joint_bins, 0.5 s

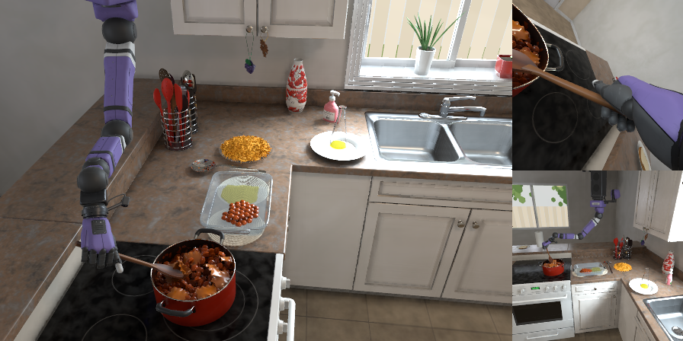R joints 137 38 65 -12 -55 -19, -511 -528 203, -32 -3 -95, -34 -93 15, 0, tips 49 90 95, 19 31 75, 5 29 74, -8 26 69, -20 28 64. Torso joints 566. Base. Camera -850 -1339 1032, 63 54 -55, 64 -76 0

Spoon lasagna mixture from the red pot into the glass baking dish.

128 128 128 128 128 128 0 128 128 128 126 128 128 128 128 128 128 128 128 128 128 128 128 128 128 128
